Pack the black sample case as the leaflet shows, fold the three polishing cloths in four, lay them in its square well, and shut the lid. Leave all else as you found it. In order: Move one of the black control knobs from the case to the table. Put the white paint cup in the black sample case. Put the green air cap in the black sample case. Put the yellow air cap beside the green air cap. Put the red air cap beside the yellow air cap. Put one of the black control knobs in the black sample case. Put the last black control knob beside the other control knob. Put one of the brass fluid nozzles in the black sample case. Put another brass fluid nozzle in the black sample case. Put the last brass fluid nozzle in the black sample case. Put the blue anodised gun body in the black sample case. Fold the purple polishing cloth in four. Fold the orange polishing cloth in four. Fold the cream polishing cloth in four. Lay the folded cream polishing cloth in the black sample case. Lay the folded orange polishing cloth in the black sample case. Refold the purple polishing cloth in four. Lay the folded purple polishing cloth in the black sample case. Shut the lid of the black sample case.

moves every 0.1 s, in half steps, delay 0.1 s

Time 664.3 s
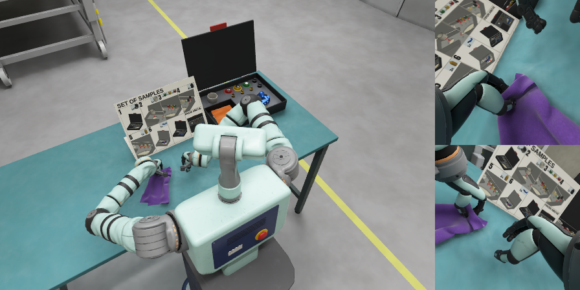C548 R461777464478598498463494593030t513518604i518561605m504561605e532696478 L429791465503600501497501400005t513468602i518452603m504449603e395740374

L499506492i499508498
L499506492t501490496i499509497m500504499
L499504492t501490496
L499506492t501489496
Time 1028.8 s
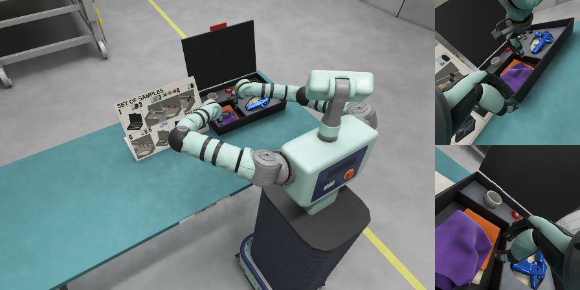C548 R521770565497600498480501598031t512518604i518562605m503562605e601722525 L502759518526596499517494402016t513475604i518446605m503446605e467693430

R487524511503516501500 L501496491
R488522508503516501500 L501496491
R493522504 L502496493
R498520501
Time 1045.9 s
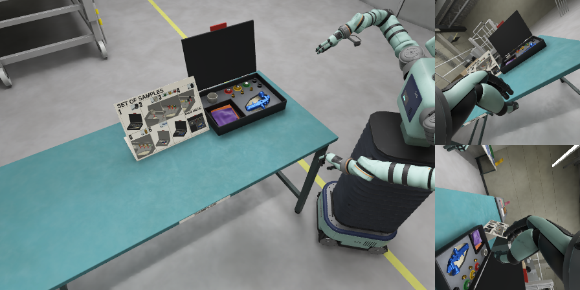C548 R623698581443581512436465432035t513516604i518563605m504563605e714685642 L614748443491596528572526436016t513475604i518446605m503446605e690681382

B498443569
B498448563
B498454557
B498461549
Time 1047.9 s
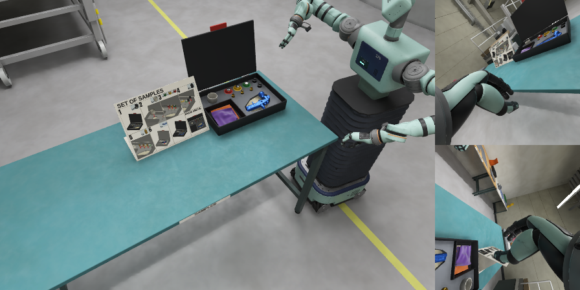C548 R579698595445581481480465409035t513516604i518563605m504563605e623685696 L642748472478596519595526481016t513475604i518446605m503446605e738681461

B518444532
B516450529
B514457525
B511464520
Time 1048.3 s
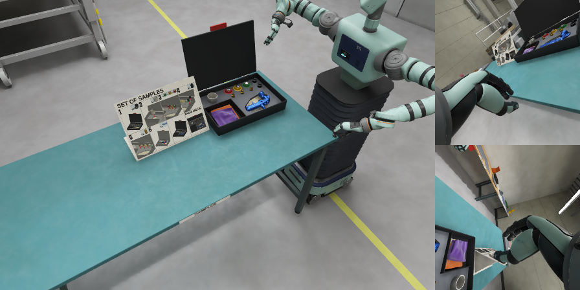C548 R559699604448581474490464407035t513516604i518563605m504563605e596685706 L635748488476596516596525492016t513475604i518446605m503446605e734681485

B508473515
B506483510
hold
hold
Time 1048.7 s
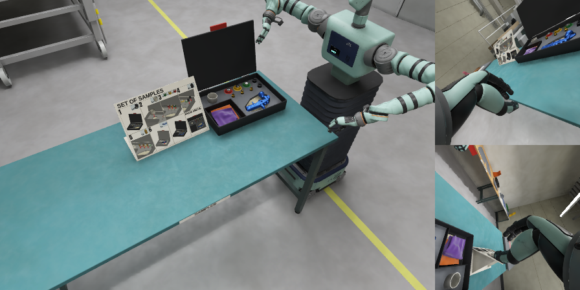C548 R550699606449581472495464407035t513516604i518563605m504563605e582685711 L632748495475596515597525497016t513475604i518446605m503446605e731681496

hold
hold
hold
hold
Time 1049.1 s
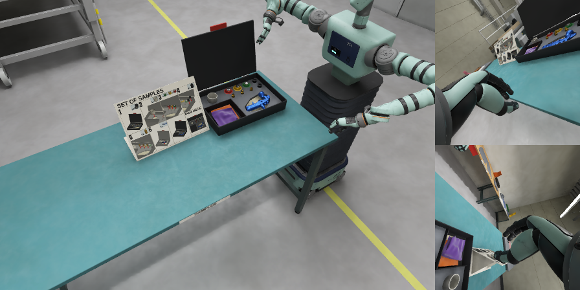C548 R551698605449581472495465407035t513516604i518563605m504563605e582685711 L633748494475596515597526497016t513475604i518446605m503446605e731681496

hold
hold
hold
R495488516501494504500
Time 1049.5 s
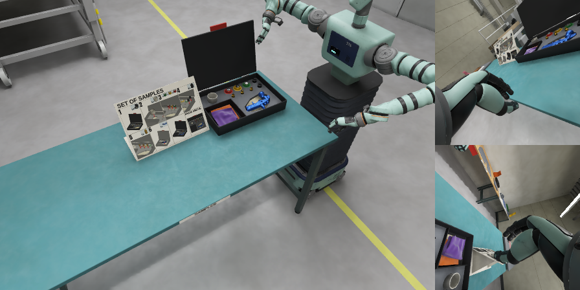C548 R550698606449581472495465407035t513516604i518563605m504563605e582685711 L632748494475596515597525497016t513475604i518446605m503446605e730681496

R484480535500490506500
R480476542501490508500
R480476542501488508500
R480478540501488508500
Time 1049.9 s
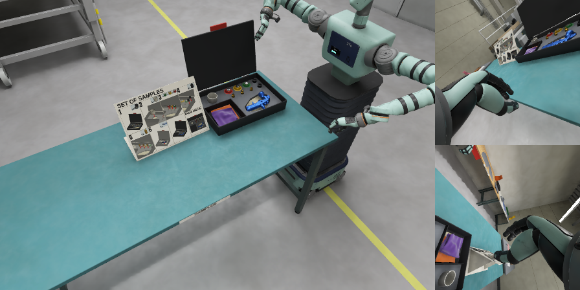C548 R548696610448580470501465406035t513516604i518563605m504563605e587682716 L632748494475596515597526497016t513475604i518446605m503446605e730681496

R481478538501488508500
R481478538501488508500
R482476540501490508500
R482476540501490508500
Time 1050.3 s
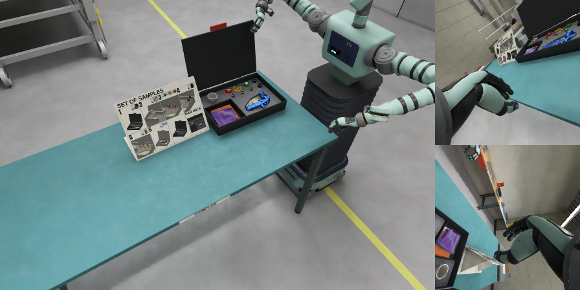C548 R543691619446576464513466407035t513516604i518563605m504563605e594678720 L632748494475596515597526497016t513475604i518446605m503446605e730681496

R482478540501488510500
R482478540501488510500
R483478537501488508500
R490486522
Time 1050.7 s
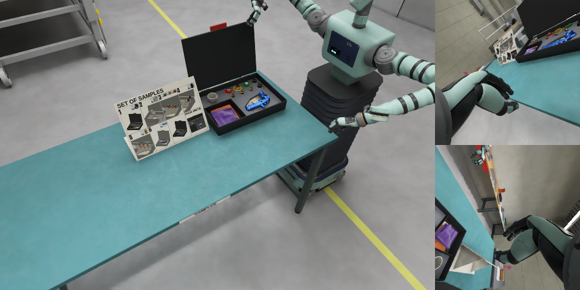C548 R538686628444572460523467408035t513516604i518563605m504563605e599674722 L632748494475596515597526497016t513475604i518446605m503446605e730681496

hold
R503498501
hold
hold
hold
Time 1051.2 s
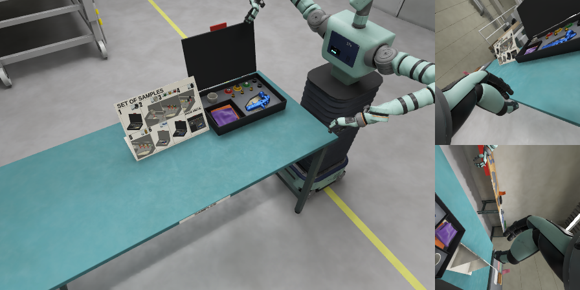C548 R536684630444571458527468409035t513516604i518563605m504563605e600673723 L632748494475596515597526497016t513475604i518446605m503446605e730681496

hold
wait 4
Re495504504
R501496504t500499500
R494490515499496504500
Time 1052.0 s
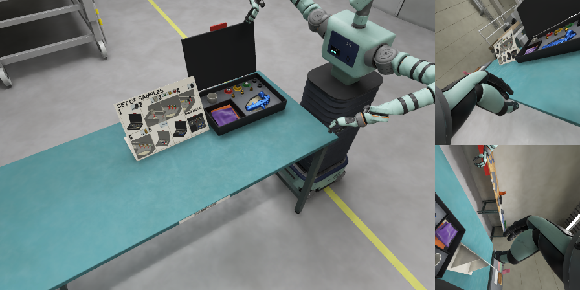C548 R536684630444571458527468409035t513516604i518563605m504563605e600673723 L632748494475596515597526497016t513475604i518446605m503446605e730681496

R485488530500490506500e499504504
R476492535500490506500e495506504
R470498535500492506500e494504500
R474502530501496504500e495504497
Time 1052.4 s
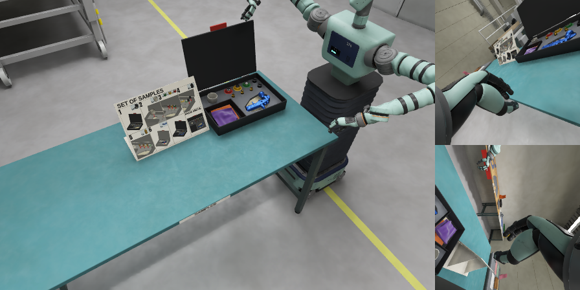C548 R533683635443569455533469411035t513515604i518563605m504563605e600674723 L632748494475596515597526497016t513475604i518446605m503446605e730681496

R482504523501496504500e498504501
R490504516e498504501
R497504509
hold
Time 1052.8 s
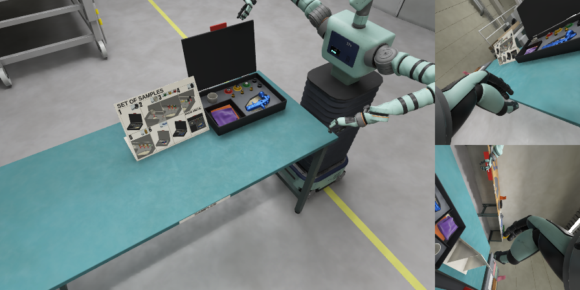C548 R528684640443568454536470412036t513515604i518563605m504563605e599675723 L632748494475596515597526497016t513475604i518446605m503446605e730681496

hold
hold
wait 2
R497494499500504500500
R492490496500506500500
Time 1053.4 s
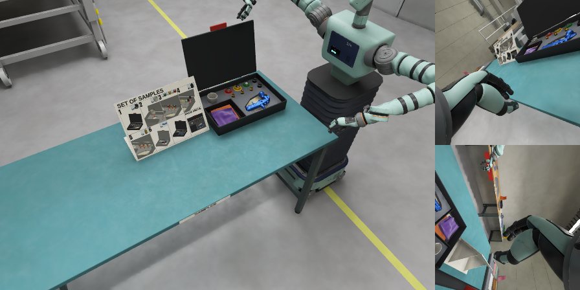C548 R528684640443568454536470411036t513515604i518563605m504563605e599675723 L632748494475596515597526497016t513475604i518446605m503446605e730681496

R487488494499510503500
R482486491499514503500
R476482485497516503500
R472478478495516504500e486484484
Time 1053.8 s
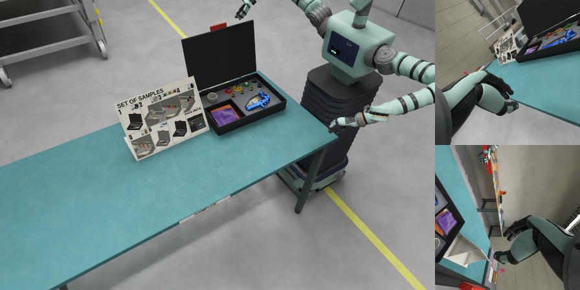C548 R525682639439568458529470409036t513515604i518563605m504563605e598673721 L632748494475596515597526497016t513475604i518446605m503446605e730681496

R472478471493518504500e481488481
R469478464489518506500e478490478
R470476453485516505500e472490473
R470476442480514504500e467496469
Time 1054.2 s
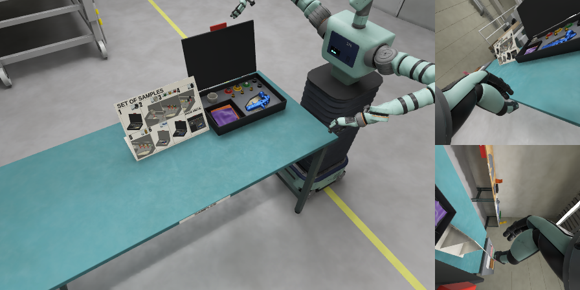C548 R518679633433565463519467408036t513515604i518563605m504563605e595669717 L632748494475596515597526497016t513475604i518446605m503446605e730681496

R472478435474512504500e463502466
R476482428468510504500e461514466
R482486426463506502500e456524464
R484488434456504500500e458534468
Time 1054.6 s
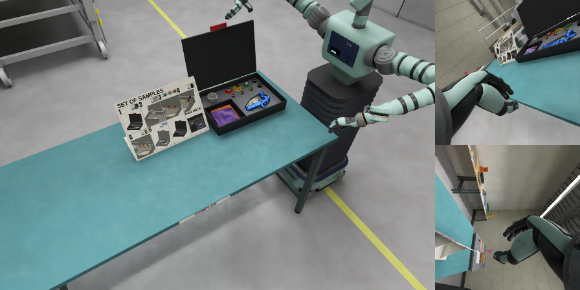C548 R510674617428555459510449414036t513515604i518563605m504563605e586670709 L632748494475596515597526497016t513475604i518446605m503446605e730681496

R479488454449506500500e460550473
R470486493446508501500e472560490
R458482545447514505500e489560510
R452476598452516514500
